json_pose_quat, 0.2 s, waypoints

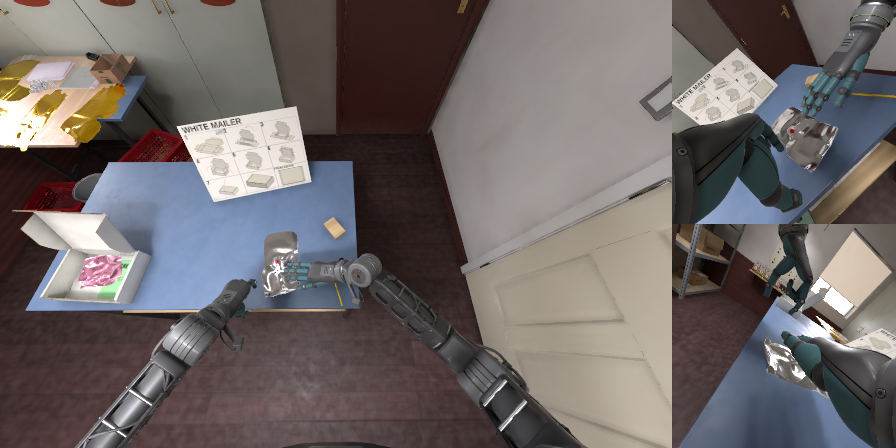R 382 66 827, 3 22 -98, 14 97 22, 29, tips 56 104 75, 27 143 97, 4 153 102, -18 145 97. L 316 255 897, 1 1 -100, -99 17 0, 41, tips 15 -8 124, 15 -85 125, 6 -44 74, -10 -40 66. Base. Head 0 64. Camera 222 0 1593, 44 0 -90, 0 -100 0
{"right": {"position": [0.382, 0.066, 0.827], "rotation": [0.006, 0.070, 0.992, 0.109], "gripper": 0.029, "thumb": [0.056, 0.104, 0.075], "index": [0.027, 0.143, 0.097], "middle": [0.004, 0.153, 0.102], "ring": [-0.018, 0.145, 0.097]}, "left": {"position": [0.316, 0.255, 0.897], "rotation": [0.006, -0.645, 0.764, 0.002], "gripper": 0.041, "thumb": [0.015, -0.008, 0.124], "index": [0.015, -0.085, 0.125], "middle": [0.006, -0.044, 0.074], "ring": [-0.010, -0.040, 0.066]}, "base": [0.000, 0.000, 0.000], "head": [-0.001, 1.115]}

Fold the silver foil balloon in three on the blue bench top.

{"right": {"position": [0.416, 0.032, 0.843], "rotation": [0.005, 0.070, 0.995, 0.069]}, "left": {"position": [0.314, 0.255, 0.896], "rotation": [0.005, -0.645, 0.764, 0.004]}}
